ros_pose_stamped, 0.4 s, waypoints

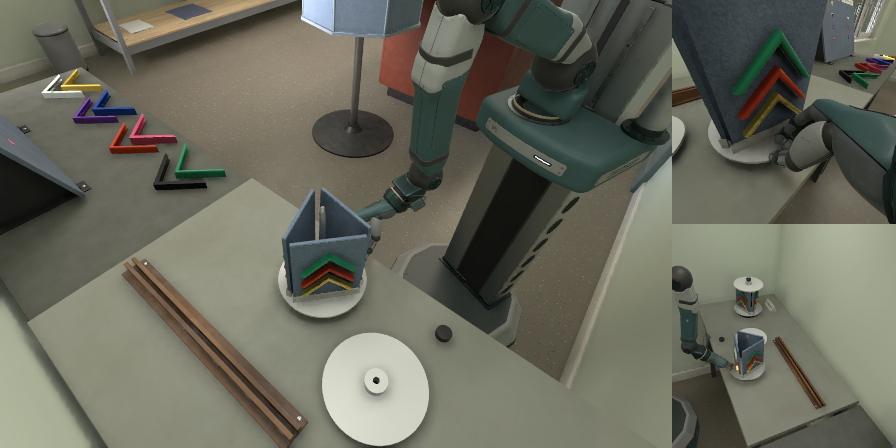R 528 -4 49, 43 44 -78, 72 -70 0, 11, tips 15 33 125, 21 60 126, 5 58 124. Base. Camera 837 381 706, -35 -56 -75, -86 51 3
pose: {position: {x: 0.5276, y: -0.0038, z: 0.0486}, orientation: {x: -0.871, y: -0.367, z: -0.302, w: 0.127}}
gripper: {position: 0.0110}
thumb: {thumb_x: 0.0153, thumb_y: 0.0332, thumb_z: 0.1247}
index: {index_x: 0.0208, index_y: 0.0602, index_z: 0.1256}
middle: {middle_x: 0.0045, middle_y: 0.0582, middle_z: 0.1241}
base: {forward: 0.0000, left: 0.0000, turn_left: 0.000}

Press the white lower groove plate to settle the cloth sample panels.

pose: {position: {x: 0.5345, y: -0.0263, z: 0.0466}, orientation: {x: -0.879, y: -0.348, z: -0.303, w: 0.121}}
gripper: {position: 0.0128}
thumb: {thumb_x: 0.0155, thumb_y: 0.0333, thumb_z: 0.1248}
index: {index_x: 0.0208, index_y: 0.0604, index_z: 0.1258}
middle: {middle_x: 0.0036, middle_y: 0.0628, middle_z: 0.1266}
base: {forward: 0.0001, left: 0.0000, turn_left: 0.000}
